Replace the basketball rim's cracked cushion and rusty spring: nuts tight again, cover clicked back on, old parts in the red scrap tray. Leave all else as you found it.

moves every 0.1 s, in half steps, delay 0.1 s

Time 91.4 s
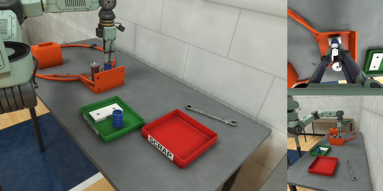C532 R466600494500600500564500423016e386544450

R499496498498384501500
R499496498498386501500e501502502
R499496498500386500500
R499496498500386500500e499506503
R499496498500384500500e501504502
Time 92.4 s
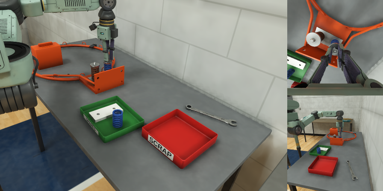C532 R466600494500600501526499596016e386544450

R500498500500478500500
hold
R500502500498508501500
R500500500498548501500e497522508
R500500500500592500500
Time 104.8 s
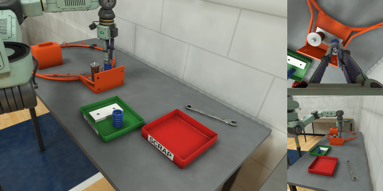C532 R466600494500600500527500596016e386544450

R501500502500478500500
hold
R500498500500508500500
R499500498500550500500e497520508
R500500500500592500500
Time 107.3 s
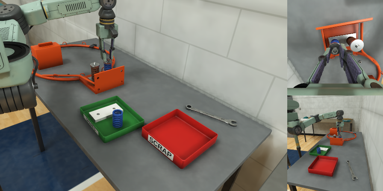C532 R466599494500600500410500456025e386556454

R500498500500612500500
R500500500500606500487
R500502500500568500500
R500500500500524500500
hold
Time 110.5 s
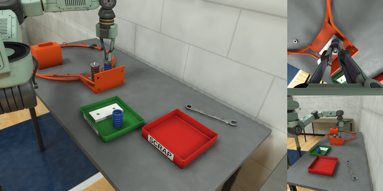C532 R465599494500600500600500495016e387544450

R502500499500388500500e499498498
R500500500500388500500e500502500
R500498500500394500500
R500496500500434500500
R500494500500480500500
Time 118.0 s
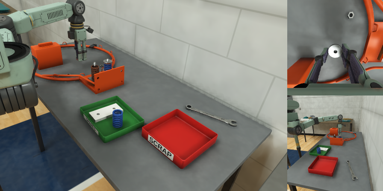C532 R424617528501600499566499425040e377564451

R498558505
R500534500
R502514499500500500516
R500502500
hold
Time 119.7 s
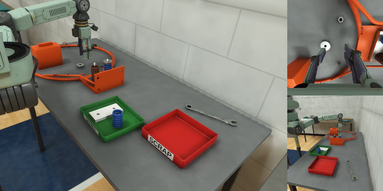C532 R433610521500600500566500425056e377561451

R572450440e514478503
R572454440
R573454438
R575460437
R576470439
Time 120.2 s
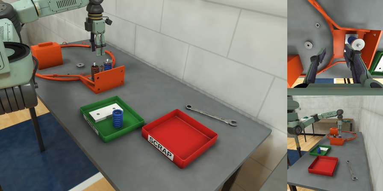C532 R453596504500600500566500425056e381554451

R563496449
R545522463
R523542482
R508550494
R500534500
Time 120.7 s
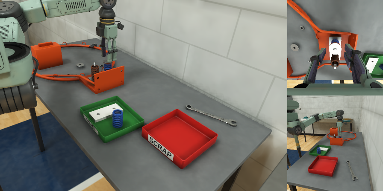C532 R466600494500600500566500425056e386553453

R498514501
hold
hold
R500500500500500500480
hold
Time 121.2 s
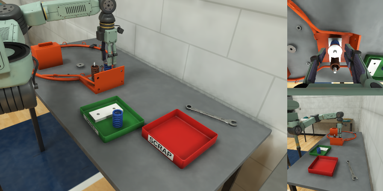C532 R466603494500600500566500425056e386555454

hold
hold
hold
hold
R500500500500500500494
hold
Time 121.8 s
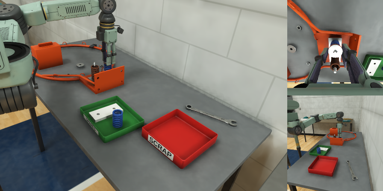C532 R466603494500600500566500425040e386555454

hold
hold
hold
R500468500
R498442505
R483450527
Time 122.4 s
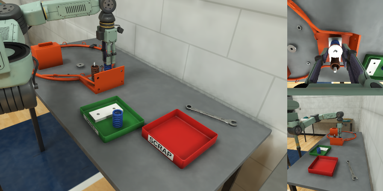C532 R466601494500600500567500425040e386554454

R465480554
R456512574
R450534581
R450542581
R450544581
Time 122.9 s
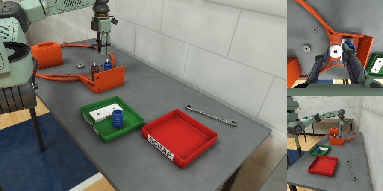C532 R456598509500600499567499425040e387554454

R450544581
R449546583
R449544583
R449546579
R463550560
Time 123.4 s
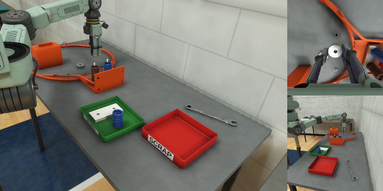C532 R442610531500600499567499425040e392561458

R476560541
R491562519
R496558506
R500536500
R502512499500500500516
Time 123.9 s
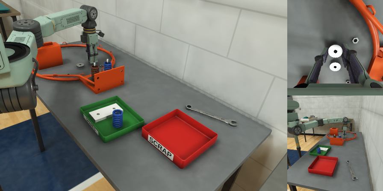C532 R436626541500600500566500425040e396569460

R500500500
hold
hold
hold
hold
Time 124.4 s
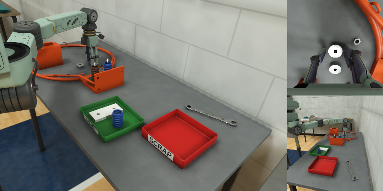C532 R436627541500600500566500425056e396570460

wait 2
R500478500
R503454497
R508438477
R512436453
R517444434
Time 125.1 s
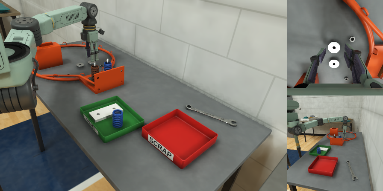C532 R437619539500600500566500425056e394566459

R522454421
R524460415
R524460414e461484480
R524458414
R524460415
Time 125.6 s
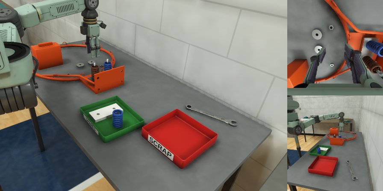C532 R442605518500600501566501425056e381558452

R525460411
R525464413
R527468412
R524476415
R520498430
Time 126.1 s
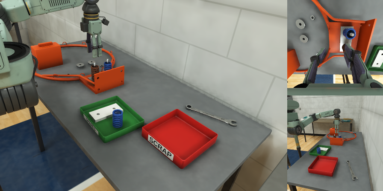C532 R450595494500600501566501425056e374552447

R515526450
R508554473497500499497
R501572493
R500568500
R500552500
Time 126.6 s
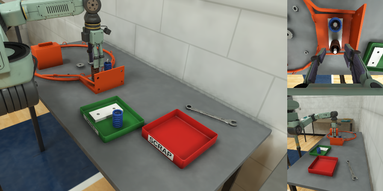C532 R453604482500600500566500425053e371555446

R500530500
R500510500
hold
R500500500500500500478
hold
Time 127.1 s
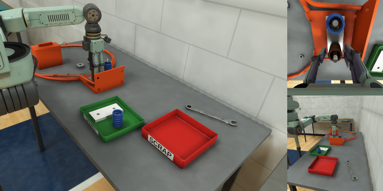C532 R453612482500600500566500425053e370559446

hold
hold
hold
hold
hold
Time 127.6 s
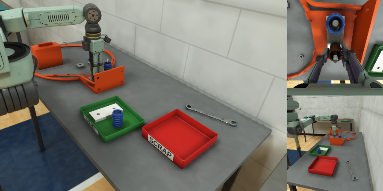C532 R453612482500600500566500425036e370559446

R502500499500500500492
hold
hold
hold
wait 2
R500458500
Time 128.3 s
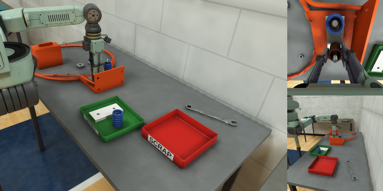C532 R453612482500600500567500425036e370559446

R500416500
R499394498
R505394496
R527424477
R553458455
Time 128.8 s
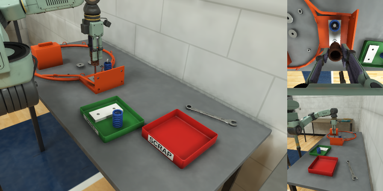C532 R453591482500600500566500425036e373549445

R570488441
R576510434
R581518430
R583518429
R581516430
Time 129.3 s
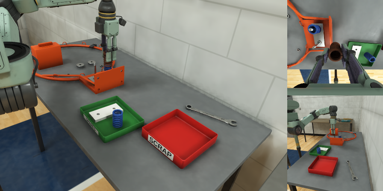C532 R472588466500600500566500425036e385542449

R583516429e570494522
R583518429e578502523
R581518430e584522529
R581516430e589522525
R582516432
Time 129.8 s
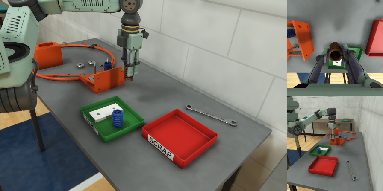C532 R495593447500600500566500425036e406542456

R583516429500502500500
R583516429e597498497
R581516430e600524500
R583518429e602530495
R583518429e598516484
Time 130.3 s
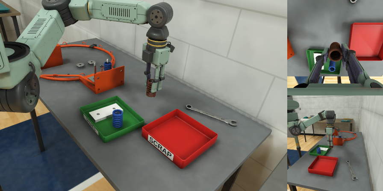C532 R518598427499600500566501425036e433545457

R583516429
R579516431
R581516430
R582516432
R580516433
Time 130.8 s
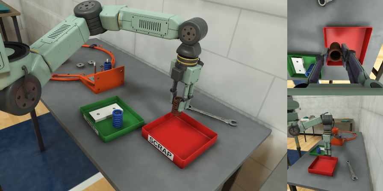C532 R541603408499600500566501425036e461547449

R570514441
R554510455
R531504476
R508500494
hold
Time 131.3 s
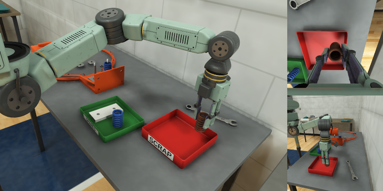C532 R557606394499600500566501425036e478549437

R499498503
hold
hold
R502530506
R504560509501498497500
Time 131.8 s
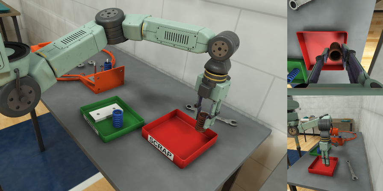C532 R557607394500600500566500425036e478549438

R502562506
R499546503
R498524501
R500510500500500500514
hold
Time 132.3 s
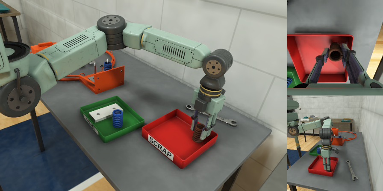C532 R558620396501600500567500425036e478555440

hold
hold
hold
hold
R500460500
R495424504500500500504
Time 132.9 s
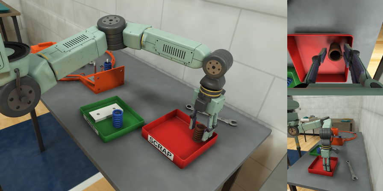C532 R558620396501600500567500425050e478555440

R477422523
R455444548
R440466567e430488545
R432484575
R427490582
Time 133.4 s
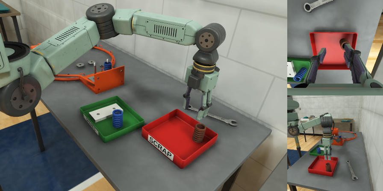C532 R549603405501600500567499425054e468547445

R427490582
R424490581
R426490580
R427490582
R428490579
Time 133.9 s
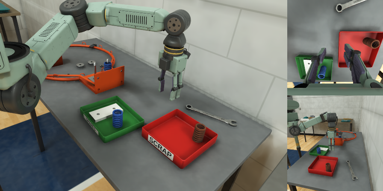C532 R528600427501600500567499425054e442547456

R426492580
R428490579e420512511
R428490579
R427490582
R427490582
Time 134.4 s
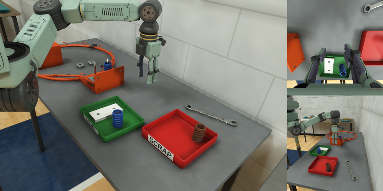C532 R508597448501600500567499425054e418549459

R429490577
R428490579
R429490579
R429490579
R428490579
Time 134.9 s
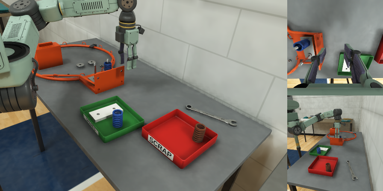C532 R487595471501600500566499425054e399551457

R428490579
R429494577e462486482
R442512562e469484483
R460532543e477506492
R480558524
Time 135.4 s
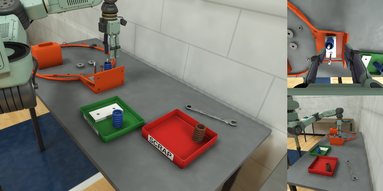C532 R468594491501600500567499425054e388550453

R494572507
R500568500
R502552499
R502530499
hold
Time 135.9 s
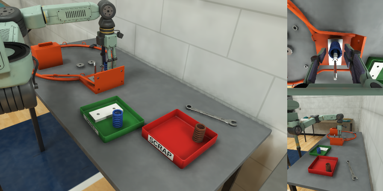C532 R466610494501600500567500425054e385558454

R499500498
R500500500500500500477
hold
hold
hold
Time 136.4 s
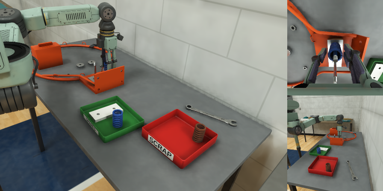C532 R466612494500600500567500425048e385559454

hold
hold
hold
R499500498500500500492
hold
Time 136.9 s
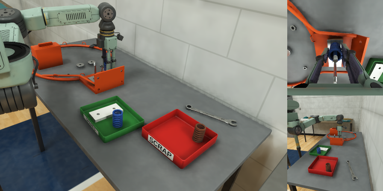C532 R466612494500600500567500425036e385559454

R500500500
hold
hold
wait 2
R500458500
R500416500
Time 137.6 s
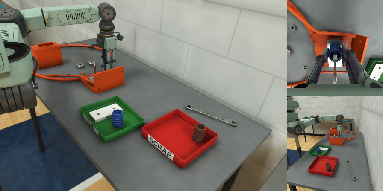C532 R466611494500600500567500425036e385559454

R500392500
R494398502
R467434514
R436474528
R414510537
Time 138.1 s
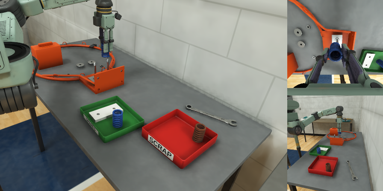C532 R461588496500600500566500425036e386548451

R408534540
R406544541
R405544541
R406542539
R404542539
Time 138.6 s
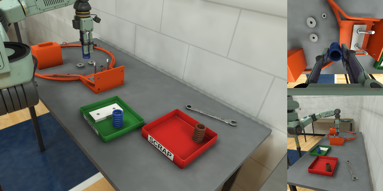C532 R435597507501600500566499425036e372554446

R408540540
R410542539
R430550530
R451560519
R478560510
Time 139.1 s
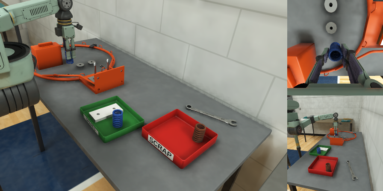C532 R412611516501600500567499425036e364561441

R496554502
R502534499
R500512500500500500518
hold
R500500500
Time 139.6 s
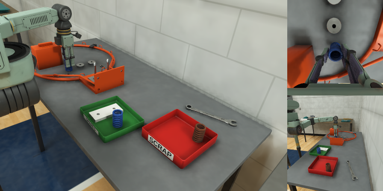C532 R411620517500600500567500425039e362567441

hold
hold
hold
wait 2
R500460500
R506424498500500500516
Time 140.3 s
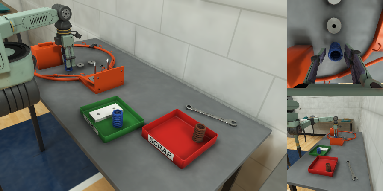C532 R411620517500600500567500425054e362567441

R526418484e512464503
R548438470e513472505
R569454459e513478505
R577470451
R583476449
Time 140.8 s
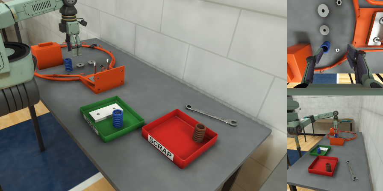C532 R423602510500600500566500425070e365559442

R583476451
R583476451
R586476447
R583478449
R581480452
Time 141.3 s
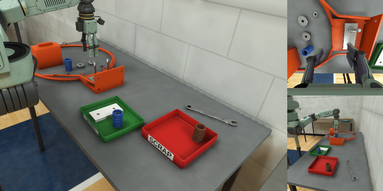C532 R446595496500600500567500425070e372553445

R568500460
R548526470
R523554488
R507574497
R500584500
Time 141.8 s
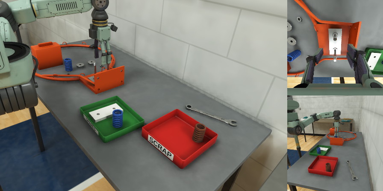C532 R459602488500600500567500425070e379553450

R498580501
R500568500
R500554500
R500532500
R499512498
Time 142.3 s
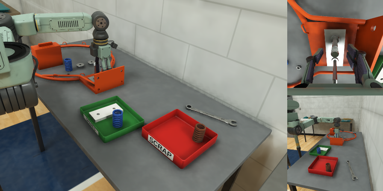C532 R459621488500600500567500425070e377562451

hold
hold
R501500502500500500476
hold
R500500500
hold
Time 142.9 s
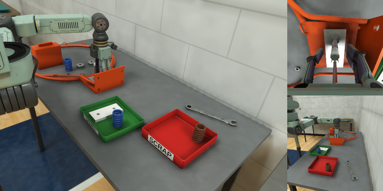C532 R459621488500600500567500425066e377563451

hold
hold
hold
hold
hold
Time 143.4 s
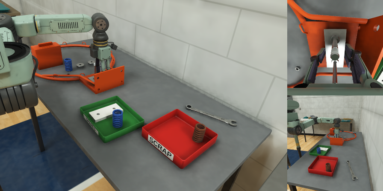C532 R459621488500600500567500425056e377563451

hold
R500472500
R500442500
R500422500
R500418500
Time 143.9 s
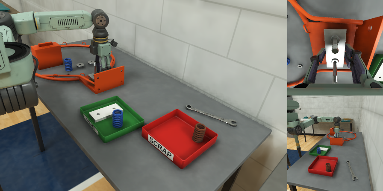C532 R459615488500600500567500425055e377560451

R500418500
R495422504
R478440525
R458464549
R442492567
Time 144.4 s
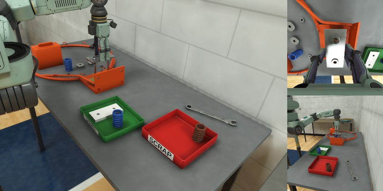C532 R457595490500600500566500425055e378551449

R437518571
R443546564
R450566556
R458576549
R462580543
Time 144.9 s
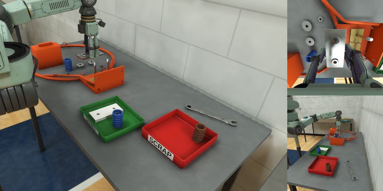C532 R442603508501600499567499425055e375556448

R474576531
R484570518e496544506
R492564508
R501554502
R501534497
